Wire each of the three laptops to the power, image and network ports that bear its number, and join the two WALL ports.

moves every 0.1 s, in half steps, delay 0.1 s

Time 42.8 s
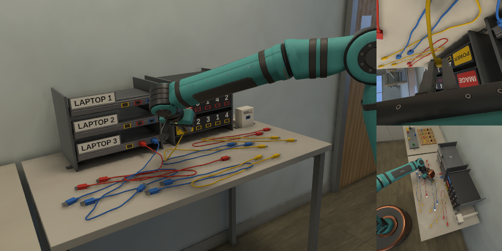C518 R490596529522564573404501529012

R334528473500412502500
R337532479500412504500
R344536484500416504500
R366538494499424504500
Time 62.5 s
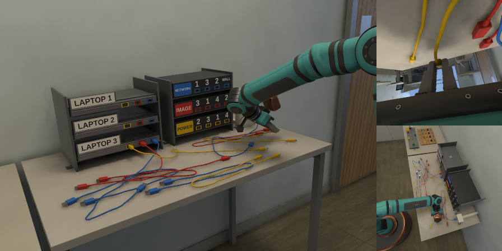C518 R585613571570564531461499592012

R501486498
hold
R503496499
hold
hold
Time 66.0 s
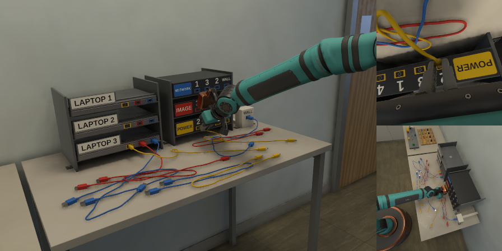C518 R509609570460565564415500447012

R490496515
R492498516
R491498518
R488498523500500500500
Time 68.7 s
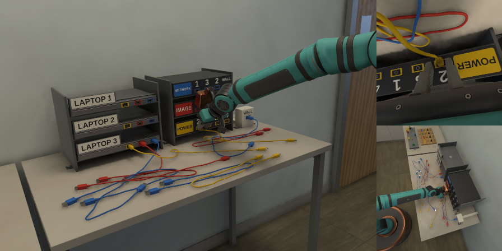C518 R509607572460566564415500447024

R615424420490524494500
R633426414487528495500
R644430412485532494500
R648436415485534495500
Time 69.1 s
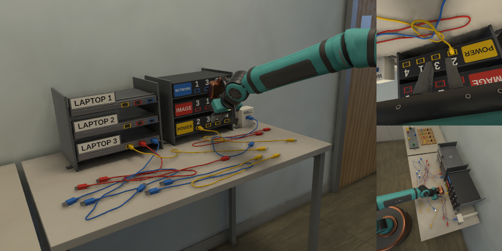C518 R524596560469569565409500458024

R647440418485534494500
R635448426487532495500
R616456436487528496500
R590468449489524495500
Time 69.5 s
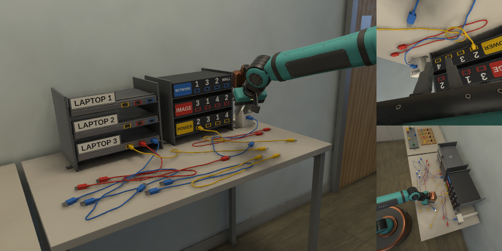C518 R547586547483575564403499475024

R563478465491518496500
R539488479494512497500
R522492489
R509496495498504500500
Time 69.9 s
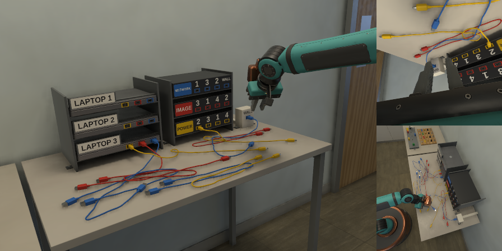C518 R559582541491578561401500486024

hold
hold
hold
R504498501502506500504
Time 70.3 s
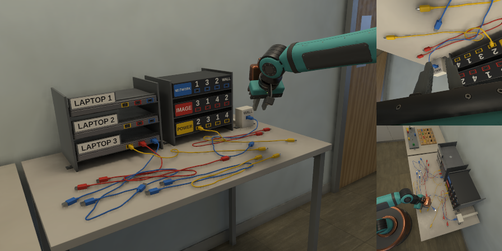C518 R560582540492579561401500487024

R510500503502514500500
R517506510504530500500
R526512519506544499500
R538518529508562499500
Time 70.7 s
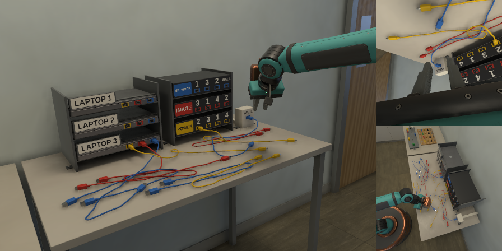C518 R561582541496578562400500494028

R550524536510576498500
R558530541512584497500
R563536543513590495500
R566540542512592492500
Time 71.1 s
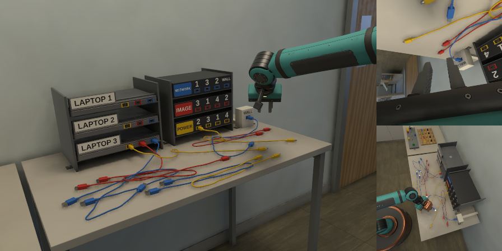C518 R568586546520576562405500530028

R567542542511592491500
R567548541508592490500
R567552538507592489500
R566558533505590489500
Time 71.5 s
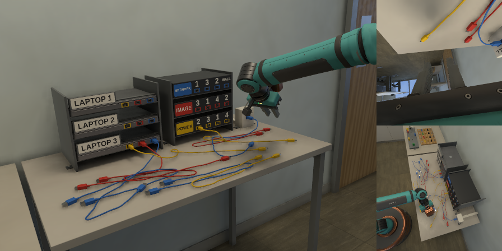C518 R578593553551571549431500572028

R560562527504584488500
R553564521504572489500
R542562513501558492500
R531552507502538494500
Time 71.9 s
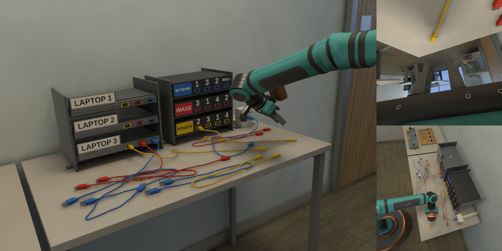C518 R588603558572566522471500596028

R522540503501522496500
R512524500500510498500
hold
hold
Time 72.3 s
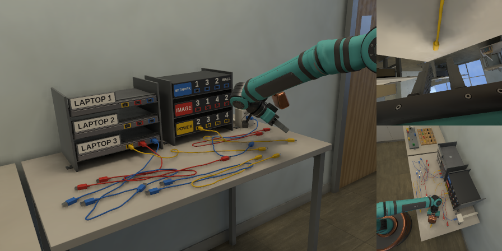C518 R592610559576564510488500599028

hold
hold
R518514500
R534530502
R540544503
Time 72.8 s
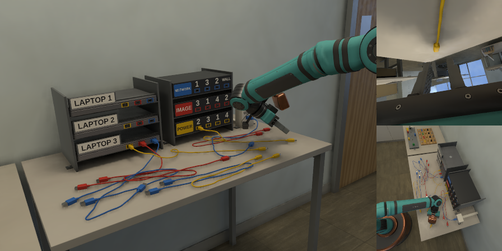C518 R592611559576564509489500599028

R532544502
R518540500
R510530499
R504518498
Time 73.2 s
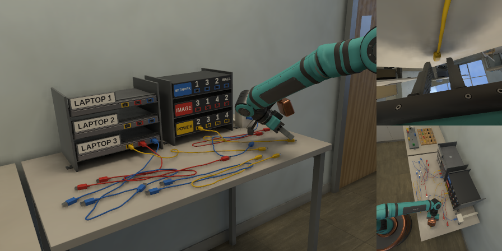C518 R597618560576564509489500599028

R502508498500500500472
hold
hold
hold
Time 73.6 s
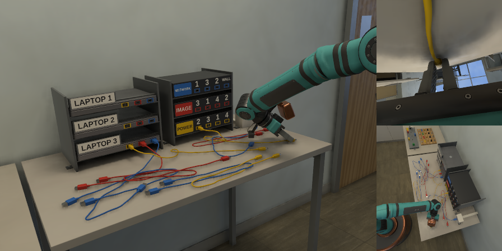C518 R598621560576564509488500599012

R502498500
R502490500
R502478500
R502460498
R502448498
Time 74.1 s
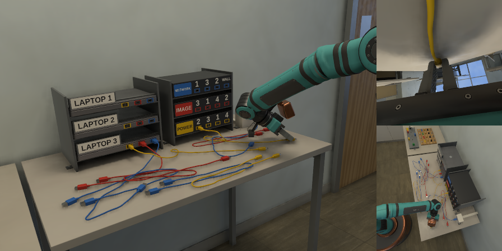C518 R598619560576564509489500599012

R500448498
R500456498
R500472498
hold
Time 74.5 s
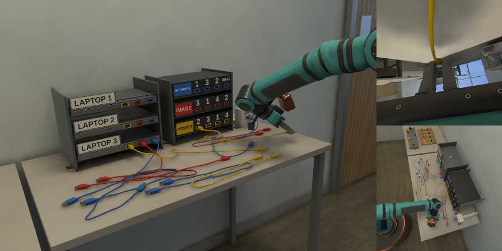C518 R598612560576564509489500599012

hold
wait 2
R494484497500496500500
R482472496500488500500
R455456489500474500500
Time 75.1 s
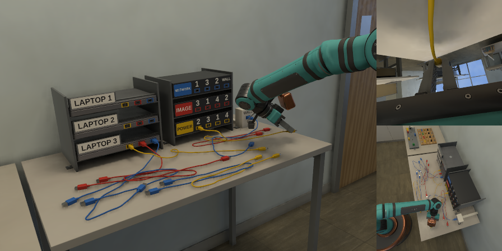C518 R598611560576564509488500599012

R424448480500458502500
R389444471500446502500
R364446465500438502500
R349452461500438500500
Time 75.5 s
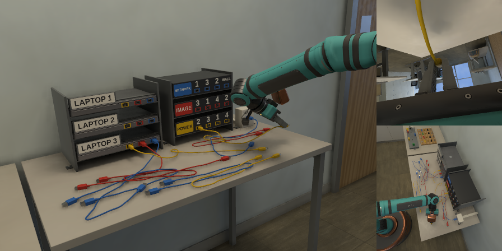C518 R588604558573564523470500595012

R342458459502438501500
R338462457502438501500
R337466454501438503500
R335468453499440502500
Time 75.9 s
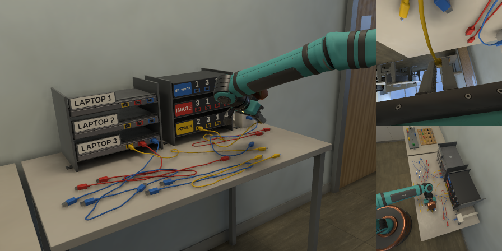C518 R563597551562564546440500580012

R335470454499440501500
R333472454499440501500
R333474455501440502500
R332476455501440502500
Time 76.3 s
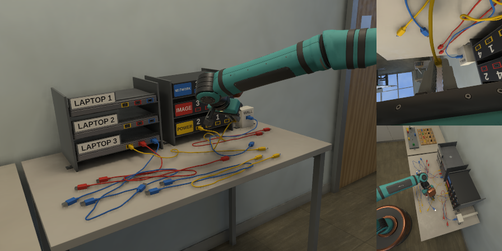C518 R537592544543564563417501556012

R329476454501440502500
R327480454499440503500
R328478454499440503500
R328482454499440502500
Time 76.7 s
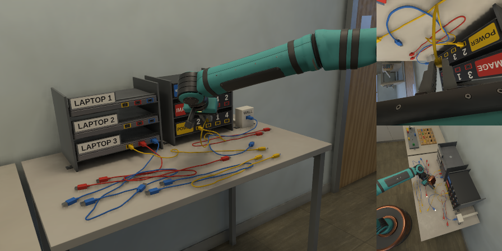C518 R509588537521564574404501527012

R327482456500440502500
R325486459500438502500
R325488461500438502500
R330494466500436502500
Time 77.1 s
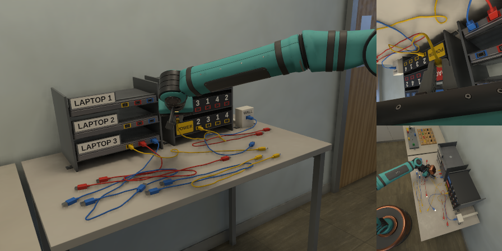C518 R482586530496564576400501495012

R338496471500438502500
R360504484500444502500
R384508494499452502500
R417512507499464502500
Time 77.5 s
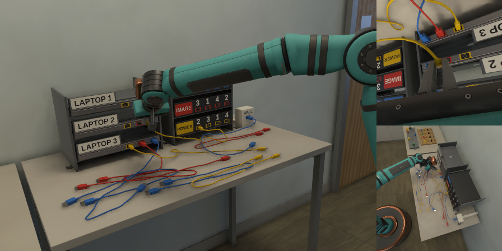C518 R455586525472565571408501462012

R447514512501476503500
R473510512
hold
hold
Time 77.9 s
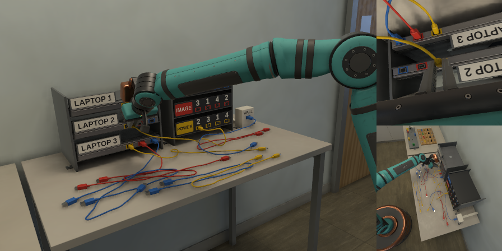C518 R444588526460564565415501447012

hold
hold
hold
hold
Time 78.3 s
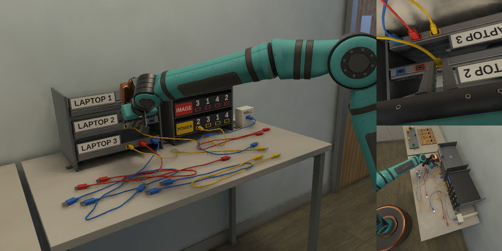C518 R443588527459564565415500447012

R500504504498500499500
R496510510496500500500
R493512515
R492506516
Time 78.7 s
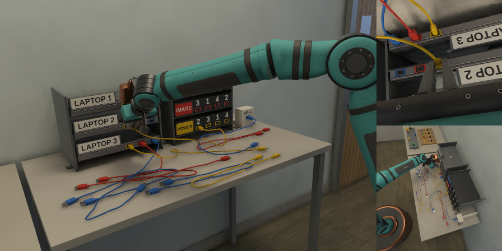C518 R443590528460565564415500447012

R492498516
R492494516
R492496516
R491496518
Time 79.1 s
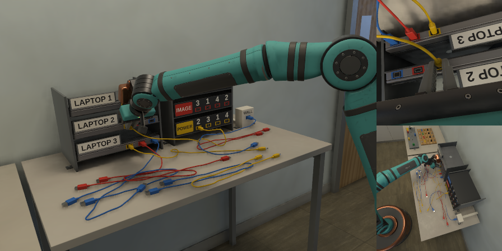C518 R441590530460566564415500447012

R490498520
R486498522
R488498519
R492498514502500501500
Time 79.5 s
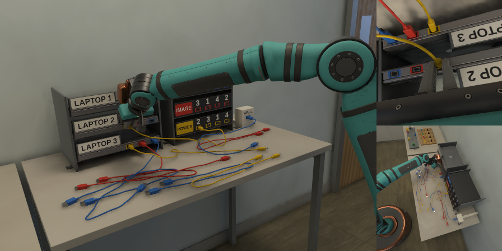C518 R440590532460567563415500447012

R495498508
R499498502
R501498498
R504498498
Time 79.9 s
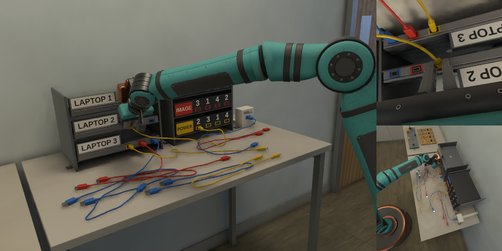C518 R440590532461567563415500447012

R504498498
hold
hold
R503498499500500500512
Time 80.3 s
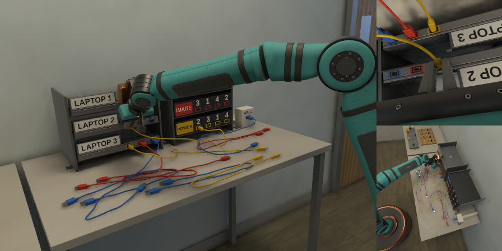C518 R440590532460566564415500447012

hold
hold
hold
R509490494500502500500
R516482486500506500500
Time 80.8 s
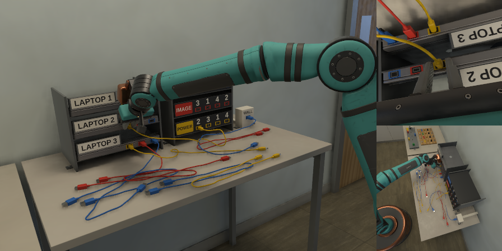C518 R440590532460566564415500447024

R536470476500516500508
R563462466500530500500
R594464458502548501500
R624470455502562501500
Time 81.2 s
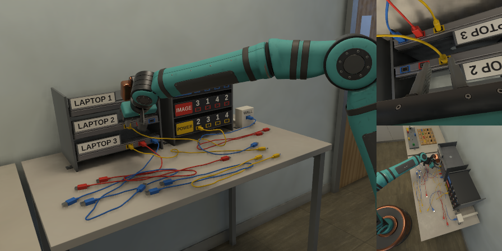C518 R446587528466566567410500456032

R643482457502572501500
R656492460500576500500
R659502463500580498500
R663510464500580498500
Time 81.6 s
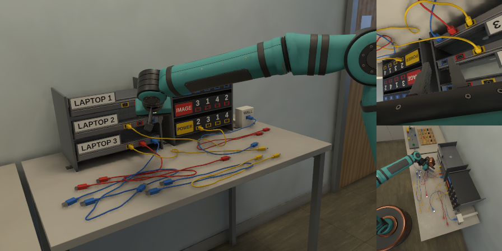C518 R468584522493565575400499492032

R661518467502580498500
R662526467502580498500
R657534469502580498500
R646542473499578498500
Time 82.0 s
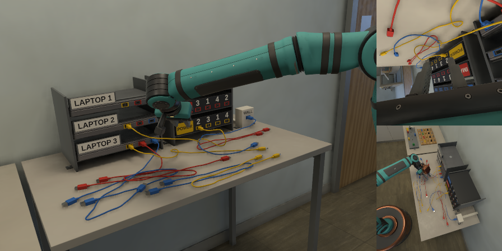C518 R493587517525565572406499534032

R627550477499570498500
R603554484499560498500
R576552491501544497500
R549546496499530498500
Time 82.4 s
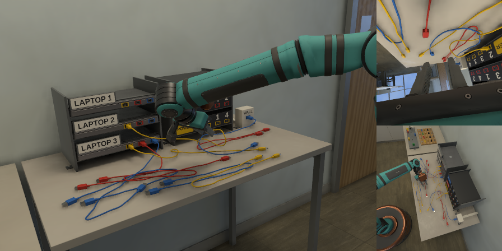C518 R512595513550565558425499566032

R528532501499516499500
R514518500
hold
hold
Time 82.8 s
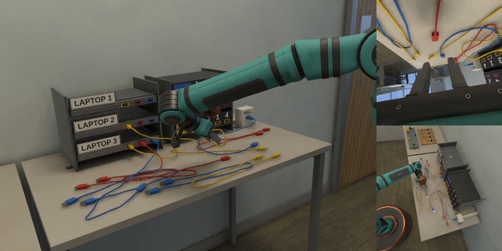C518 R517601513556564552432500573032

hold
R512512508
R520526516
R532544527500498500500
R538554530
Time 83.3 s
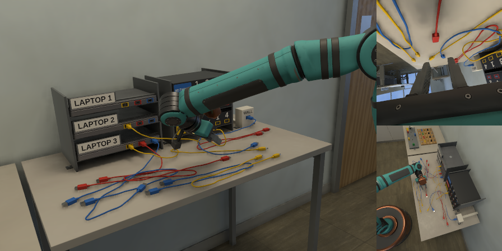C518 R518603514556564552432500573032

R538560530
R535560527500498500500
R529558522
R522552518
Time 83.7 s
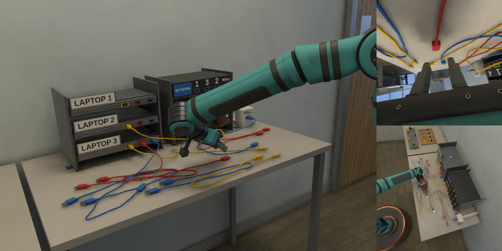C518 R523612519556564553431500572032

R516542512
R509530506
R506518503
R503506500500500500468
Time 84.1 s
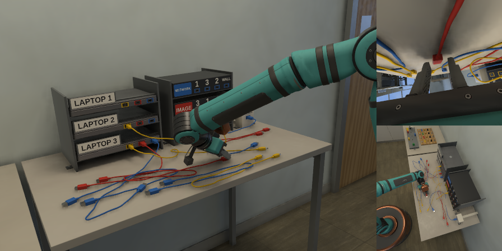C518 R526620522555564553431500572032

hold
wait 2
R501496499
R501488499
R501476499
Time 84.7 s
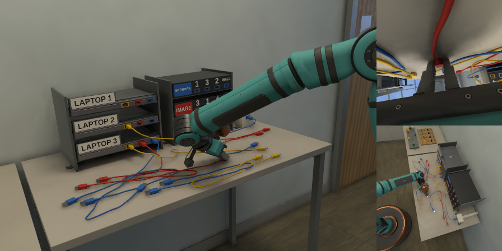C518 R526621522556564553431500572016

R503460500
R503448500
R503448500
R503456497
